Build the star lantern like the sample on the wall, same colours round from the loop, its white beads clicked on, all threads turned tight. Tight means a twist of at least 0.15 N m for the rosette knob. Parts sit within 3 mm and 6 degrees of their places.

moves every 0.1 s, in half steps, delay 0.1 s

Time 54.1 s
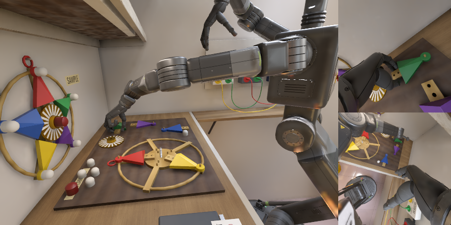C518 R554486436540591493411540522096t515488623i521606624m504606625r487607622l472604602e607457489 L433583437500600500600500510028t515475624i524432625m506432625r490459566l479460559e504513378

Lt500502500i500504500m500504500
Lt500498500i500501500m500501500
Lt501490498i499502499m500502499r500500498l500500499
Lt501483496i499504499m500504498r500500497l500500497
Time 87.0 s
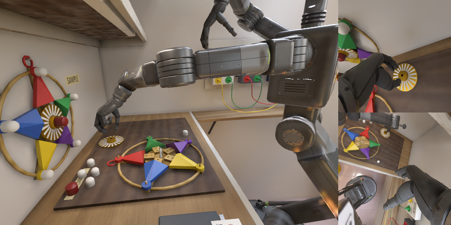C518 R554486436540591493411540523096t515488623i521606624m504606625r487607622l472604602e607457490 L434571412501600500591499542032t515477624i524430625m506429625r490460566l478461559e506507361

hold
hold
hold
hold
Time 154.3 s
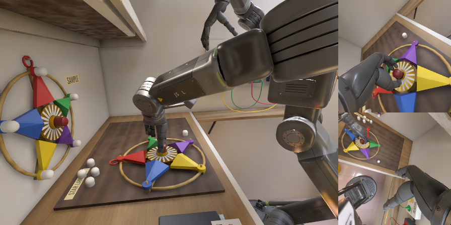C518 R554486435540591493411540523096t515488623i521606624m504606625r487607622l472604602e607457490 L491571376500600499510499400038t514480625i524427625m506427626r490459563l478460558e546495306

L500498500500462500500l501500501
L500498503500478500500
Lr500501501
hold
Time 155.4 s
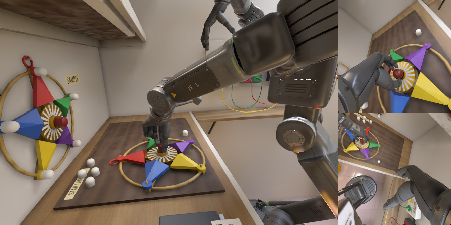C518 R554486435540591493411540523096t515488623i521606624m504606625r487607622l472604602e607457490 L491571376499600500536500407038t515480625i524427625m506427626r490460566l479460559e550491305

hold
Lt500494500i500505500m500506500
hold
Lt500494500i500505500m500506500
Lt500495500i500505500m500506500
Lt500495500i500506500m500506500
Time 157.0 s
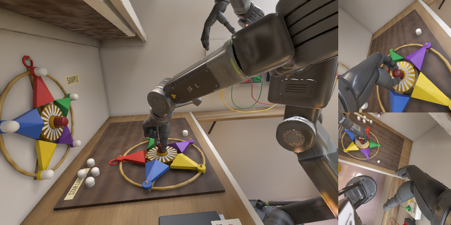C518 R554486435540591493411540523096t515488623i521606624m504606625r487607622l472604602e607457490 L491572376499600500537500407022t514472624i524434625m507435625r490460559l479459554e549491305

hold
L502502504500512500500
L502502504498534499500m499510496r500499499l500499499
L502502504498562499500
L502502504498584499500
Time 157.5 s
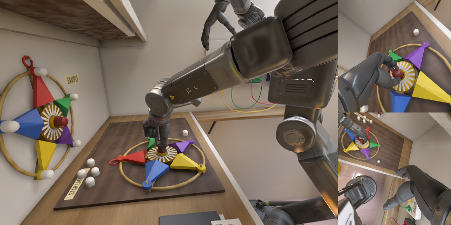C518 R554486435540591493411540523096t515488623i521606624m504606625r487607622l472604602e607457490 L491572376499600500528500404022t515472624i524434625m506436625r490459557l478459552e548493306

L502502504500598500500r499499499l500500499
L502502504500604500500
L502502504498604499500
L503502503498606499500
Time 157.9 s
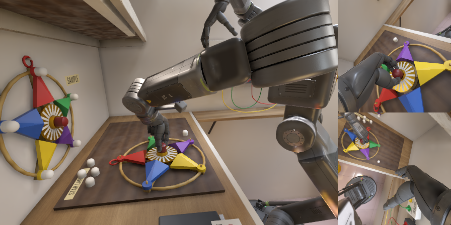C518 R554486435540591493411540523096t515488623i521606624m504606625r487607622l472604602e607457490 L491572376499600500467500406022t515472624i524434625m506436625r490458556l478458551e538499311

L503502503498606499500
L503502503498592499500
L503502503498570499500
L503502500497552500500
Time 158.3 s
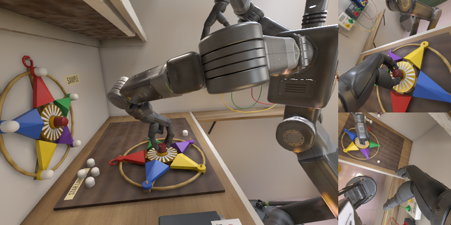C518 R554486435540591493411540523096t515488623i521606624m504606625r487607622l472604602e607457490 L491572376500600500415500448022t515472624i524434625m506436625r490458556l478458551e526503322

L503500500499540502500
L503500500500528500500
hold
hold
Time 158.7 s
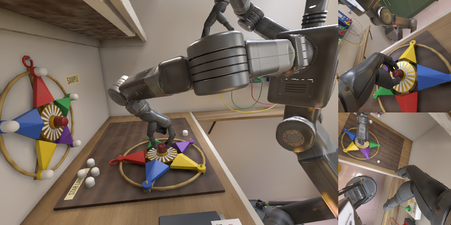C518 R554486436540591493411540523096t515488623i521606624m504606625r487607622l472604602e607457490 L491572376499600500403499474022t515472624i524434625m506436625r490458556l478458551e522505326

L502496501t502480494i498510497m500508497r500499500
L500494503t501491498i499504499m500504499
Lt500501500i501500500m500500499r500501500
L500496503500496500500i500499500m500499500r500501500
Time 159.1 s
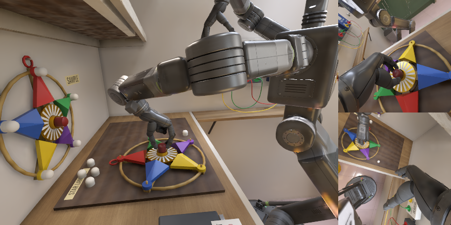C518 R554486435540591493411540523096t515488623i521606624m504606625r487607622l472604602e607457490 L491572376500600500403500476023t515472624i524433625m506435626r490457556l478458551e522505327

L502496501500476500500t500502500i500499500m500499500
L502496501500452500500t500502500i500498500m500498500
L501496498499424502500t500503500i500497500m500496500
L501498498499402502500t500505500i500495500m500493500r500500503l500501504
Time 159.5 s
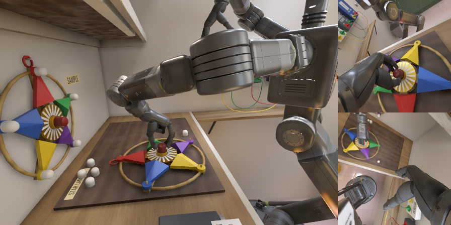C518 R554486436540591493411540522096t515488623i521606624m504606625r487607622l472604602e607457490 L491572377500600500410500456028t515475624i524431626m506433625r490458556l478458551e524504324

L501498498500388500500r500501503l500501503
L501498498502384501500r500501507l501502505
L501498498502382501500l501500503e582468440
L503498500502386501500i499500500l500499503
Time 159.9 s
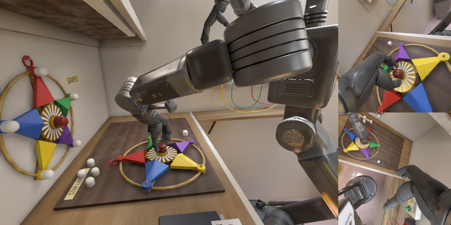C518 R554486435540591493411540523096t515488623i521606624m504606625r487607622l472604602e607457490 L491572376500600499466499406038t515480624i524427626m506427626r490459562l478460555e535499313

L502496501502408501500r500500502l500500502
L502496501502432501500r500500502l500500502
L502498501502452501500
L502498501500462500500r500500501l501500501
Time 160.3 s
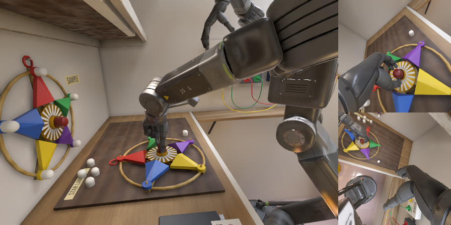C518 R554486435540591493411540523096t515488623i521606624m504606625r487607622l472604602e607457490 L491571376500600500524500403038t515480624i523427626m506427626r490459565l478460558e547492306

L500498503500478500500
hold
Ll500501501
hold
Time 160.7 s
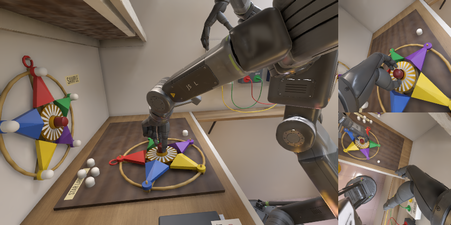C518 R554486435540591493411540523096t515488623i521606624m504606625r487607622l472604602e607457489 L491572376500600500537500407038t515480624i523427626m506427626r490459566l478461560e549489306

hold
Lt500495500i500505500m500505500
L503498503
Lt500495500i500506500m500506500
Lt500496500i500506500m500506500
Lt500496500i500503500m500506500
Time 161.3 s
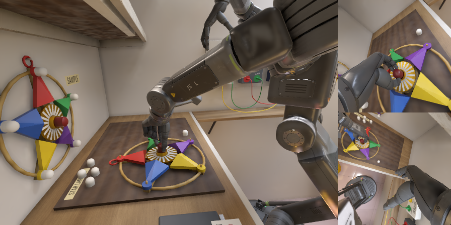C518 R554486435540591493411540523096t515488623i521606624m504606625r487607622l472604602e607457490 L491571376500600500537500407028t515475624i523432626m506432626r490459566l478461560e549489306

Lt500501500i500500499m500503500
L500500503t501490498i499506498m500504498r500500499l501500499
L500502503t502480494i499511497m500508496r500500497l501500497
L502502501m500508496
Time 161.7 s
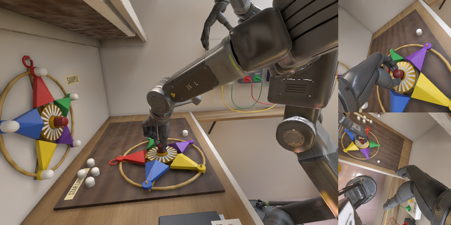C518 R554486435540591493411540523096t515488623i521606624m504606625r487607622l472604602e607457490 L491572376500600500537500407024t515474624i523434625m506435625r490460565l479461559e549489306

L502502501t501480494i499511498m500508497r500500497l501500497
Lt501480494i498512497m500509497r500500497
L500502503t502478493i498513496m500511496l501500498
Lt502475491i498514495m500512495r500500497l500500498
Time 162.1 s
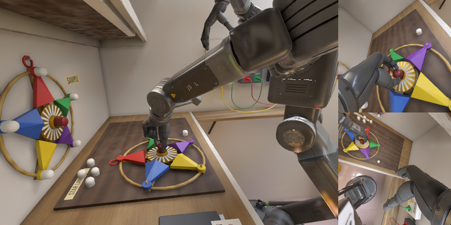C518 R554486435540591493411540523096t515488623i521606624m504606625r487607622l472604602e607457490 L491572376500600500537500407022t515472624i524435626m506436625r490460561l479461556e549489306

Lt502474491l500500498
Lr500499497l500500498
L502502504l500499498
hold
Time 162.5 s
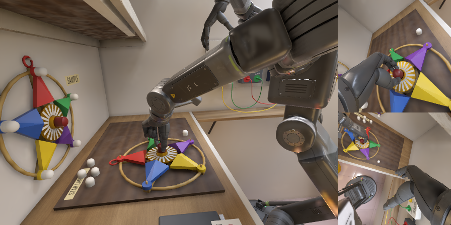C518 R554486435540591493411540523096t515488623i521606624m504606625r487607622l472604602e607457489 L491572376500600500537500407021t515472624i524435625m507436625r490459558l479461553e549489306

hold
L502502504t503474491r500499499l500499499
hold
L505502504500512500500
L505502504500534500500t504474491r499499499l500499499
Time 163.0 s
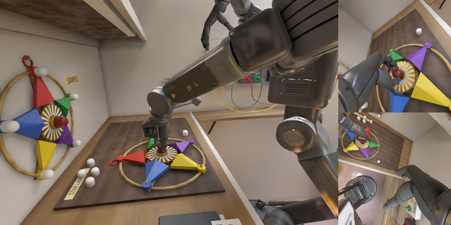C518 R554486435540591493411540523096t515488623i521606624m504606625r487607622l472604602e607457489 L491572376500600500537500407021t515472624i524435625m507436625r490458557l478459551e548489306

L503504505498552499500
L502502504498558499500
L502502504500554500500
L503502503500546500500
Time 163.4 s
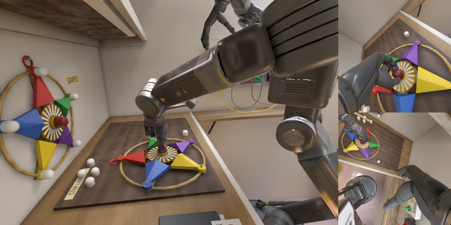C518 R554486435540591493411540523096t515488623i521606624m504606625r487607622l472604602e607457489 L491572376500600499505499400021t515472624i524436625m507437625r490458556l478458551e545494307

L503502503500540500500
L503502503500538500500
L503502503500538500500
L503502503498536499500
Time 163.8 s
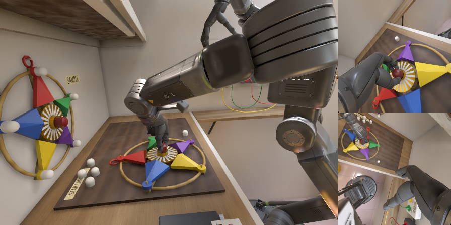C518 R554486435540591493411540523096t515488623i521606624m504606625r487607622l472604602e607457490 L491572376499600500478500403021t516472624i524436625m507437625r490458556l478458551e541497310

L502502501498536499500
L502502501498536499500
L502502501500536500500
L504504501500536500500
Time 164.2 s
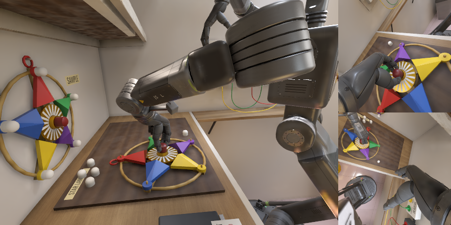C518 R554486435540591493411540523096t515488623i521606624m504606625r487607622l472604602e607457490 L491572376500600500455500411021t517472624i524435625m507437624r490458556l478458551e536499313

L503504500499532502500
L503502500497524500500t501474490m499509496r500499500
L503502500498516499500
L503502500500514500500
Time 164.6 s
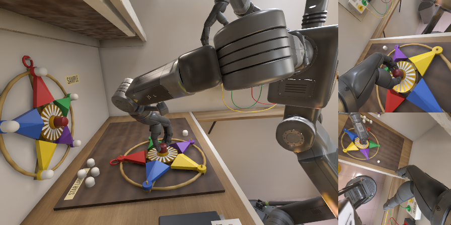C518 R554486435540591493411540523096t515488623i521606624m504606625r487607622l472604602e607457490 L491573376500600500439500421020t518472624i524435625m506438624r490457556l478458551e532501316

L503502500499514502500
L503502500499514502500
L503502500497512500500t499475491i498515496m500508497
L502502501498512499500
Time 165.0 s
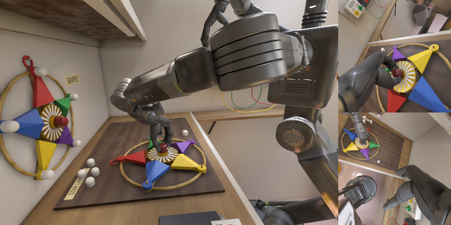C518 R554486435540591493411540523096t515488623i521606624m504606625r487607622l472604602e607457489 L491573376500600500433500426020t518471624i524434625m506438624r490457556l478458550e530501317

L502504501500514500500
L502498501500498500500
Lt498475491
hold
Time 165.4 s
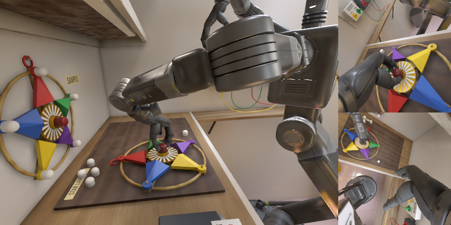C518 R554486435540591493411540523096t515488623i521606624m504606625r487607622l472604602e607457489 L491573376501600500431500427020t518471624i524434625m506438624r490457556l478458550e529502318

hold
hold
L502498501499504502500
L502500501499514502500t498475490m500508497
L502502501499520502500
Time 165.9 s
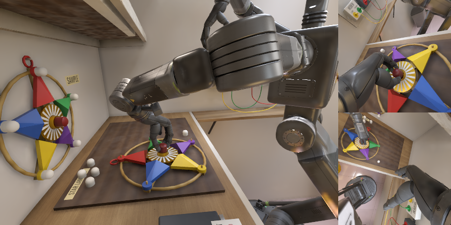C518 R554486435540591493411540523096t515488623i521606624m504606625r487607622l472604602e607457490 L491573376500600500431500428020t517471624i524434625m506438624r490457556l478458550e530502318

L502500501499516502500
hold
Lt497475491
hold
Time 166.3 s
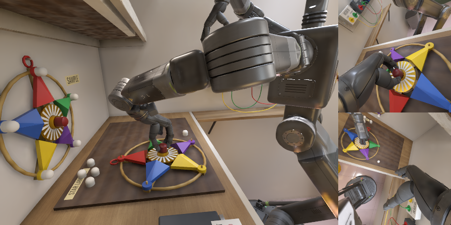C518 R554486435540591493411540523096t515488623i521606624m504606625r487607622l472604602e607457490 L491573376500600500425500434020t517471624i524434625m506438624r490457556l478458550e528502319

hold
L502502501500508500500
L502502501500520500500
L502502501499528502500
L502502501499532502500
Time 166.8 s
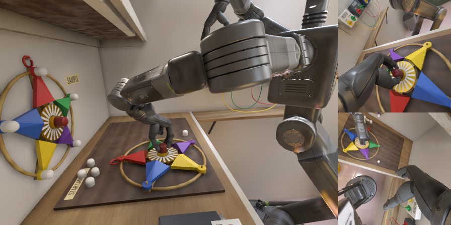C518 R554486435540591493411540523096t515488623i521606624m504606625r487607622l472604602e607457490 L491573376500600500418500442020t517471624i524435625m506438624r490457556l478458550e527503321

L502502501499526502500t496475491m500507498
L502502501499518502500
hold
hold
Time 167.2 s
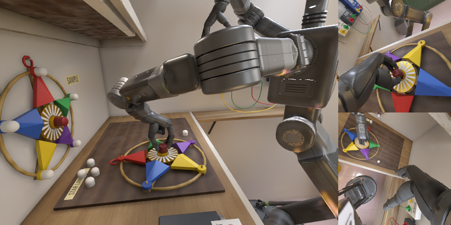C518 R554486435540591493411540523096t515488623i521606624m504606625r487607622l472604602e607457489 L491573376500600500412500452020t517471624i524434625m506439624r490457556l478458550e525504323

L502498501500500500500
Lt495474490m501506498
hold
hold
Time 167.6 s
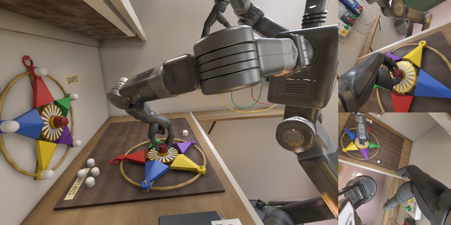C518 R554486435540591493411540523096t515488623i521606624m504606625r487607622l472604602e607457489 L491573376501600500412501452020t516471624i524435625m506438625r490457556l478458550e525504323

hold
L502500501499472502500t497486496i499508498m500504499
L502502501499444502500t500499500i500501500m500501500
L502500501499452502500t501501500i500499500m500499500
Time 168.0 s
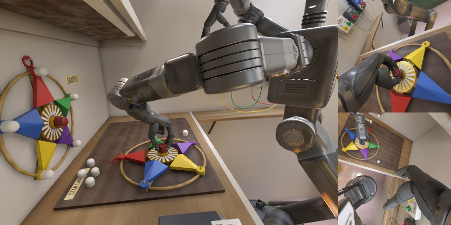C518 R554486435540591493411540522096t515488623i521606624m504606625r487607622l472604602e607457490 L491573376500600500419500442020t514472624i524435625m507438625r490457556l478458550e526503322

L502496501t503501500i500498500
L500490503t503501500i500497500m500499500
L500482503t502502500i500497500m500498500
L503470505t500507500i499493500m500490500r500501502l500501501
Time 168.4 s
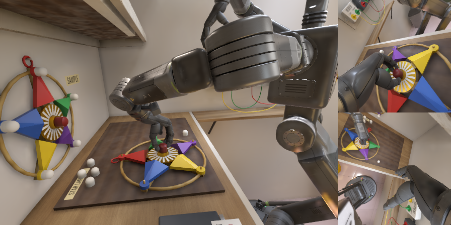C518 R554486435540591493411540523096t515488623i521606624m504606625r487607622l472604602e607457490 L491572376500600500428500430026t516475624i524432626m507436625r490457556l478458550e529502319

L507462511500498500500t499507500i499495500r500502506l501502505
L514460527500496500500t499504500r500501504l501502504
L525464546500496500500t499500500m500499500r500503504l501501506
L537474572500494500500r500502504
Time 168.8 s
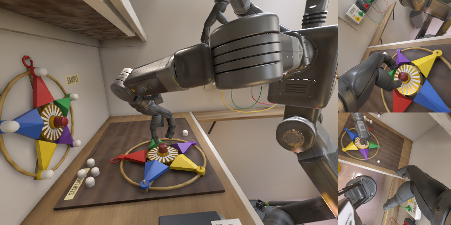C518 R554486435540591493411540523096t515488623i521606624m504606625r487607622l472604602e607457490 L493565380500600500430500429039t516481624i523427626m507426625r490458561l478460555e530501318

L549484592500490500500l500500504
L558494606500488500500
L561498612500488500500r500500502
L560504613500490500500r500499502
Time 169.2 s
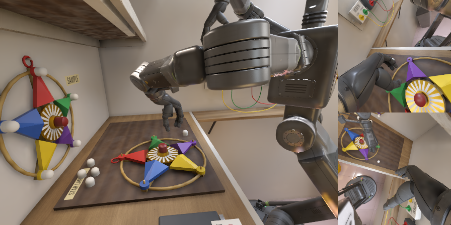C518 R554486435540591493411540523096t515488623i521606624m504606625r487607622l472604602e607457490 L503563398500600499434499425038t515480624i523427626m507427625r490461564l478460559e528502320

L558510609500490500500
L551520593503490500500
L540528574503492500500
L528534548
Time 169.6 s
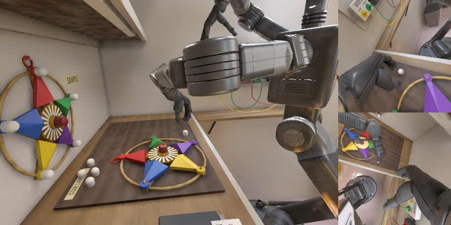C518 R554486436540591493411540523096t515488623i521606624m504606625r487607622l472604602e607457489 L514566418500600499440499420038t515480624i523427626m507427625r490460566l478460559e520506328

L516534528500498500500
L507526511
L503518503
hold
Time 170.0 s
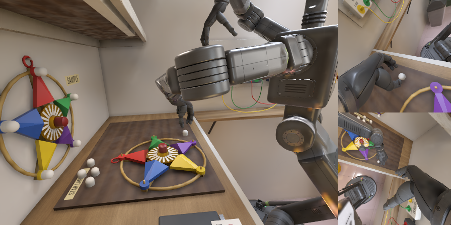C518 R554486436540591493411540523096t515488623i521606624m504606625r487607622l472604602e607457489 L516572423500600499441500419038t515480624i523427626m507427625r490460566l478460559e517509333

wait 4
L503498500
hold
hold
hold
L502504501500498500500i500501500m500501500
L499510502t500493499i500504499m500504499r500500499l501500499
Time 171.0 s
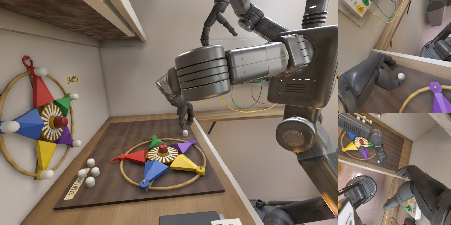C518 R554486435540591493411540523096t515488623i521606624m504606625r487607622l472604602e607457489 L517573423500600500441500420038t515480624i523427626m507427625r490460566l478460559e517509333

L499520502502498501500t500498500i500503500m500502500r500500499l501501500
L500528500502498501500t500495500i500503500m500503500
L502530501t501487497i499507499m499507498r500500498l500500498
L502526501t500498500i500502500m500501500r500500501l500499500
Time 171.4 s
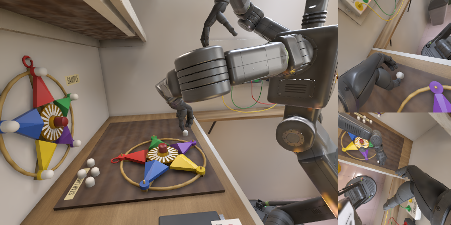C518 R554486435540591493411540523096t515488623i521606624m504606625r487607622l472604602e607457489 L516577423500600500442500419031t515476624i523430625m507430625r490460566l479461559e517510333

L502518501t500505501i501498500m500497501r500500501l500500501e496498505
L502510501i501496501
L502502501
Li500499500
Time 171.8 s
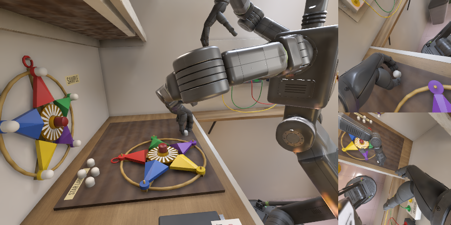C518 R554486436540591493411540523096t515488623i521606624m504606625r487607622l472604602e607457489 L516581423500600500442500418030t515475624i524431625m506430625r490460566l479461560e517510334

hold
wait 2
Lt500495500i500505500m500506500
hold
Lt500495500i500505500m500506500
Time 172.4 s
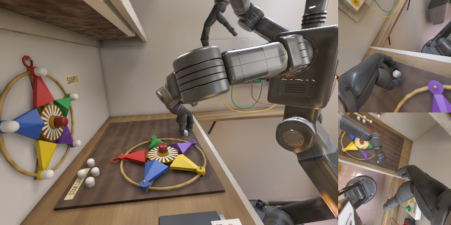C518 R554486435540591493411540523096t515488623i521606624m504606625r487607622l472604602e607457489 L516581423500600500442500418030t515476624i524431625m506431626r490460566l479461560e517510334

Lt500496500i500505500m500506500
Lt500496500i500505500m500506500
Lt500501500i500505500m500501499
Li500505500
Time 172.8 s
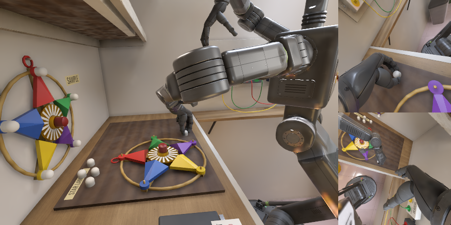C518 R554486435540591493411540523096t515488623i521606624m504606625r487607622l472604602e607457489 L516581423500600500442500418019t515472625i524438625m506437626r490460566l479461560e517510334

Lt500497499i500501500m500503499
Lt500490498i499501499m500505499r500500499l500500499
Lt501488498i499502499m500506499r500500497l501500497
L502494501t501488497i499504499m500506498
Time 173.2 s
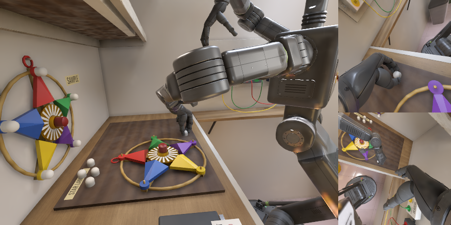C518 R554486435540591493411540523096t515488623i521606624m504606625r487607622l472604602e607457489 L516581423500600500442500418018t515472625i524440626m507438626r490460566l479461559e517510334

L503488503t501488497i499505498m499507497r500500497l501499497
L503476500500498500500r500500497l501500497
L504462495500496500500m499508497r500500497l500500498
L505450484500490500500r500500497l500500498
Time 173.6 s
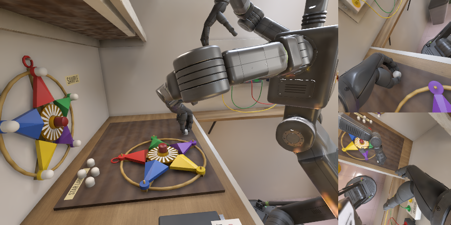C518 R554486436540591493411540523096t515488623i521606624m504606625r487607622l472604602e607457489 L516579423500600500442500418016t516471625i524440625m506438626r490460562l479460556e517509334

L509444466500482500500
L515448443500468500500t500488497r500499497l500499498
L520460421500456500500
L523478415498452499500
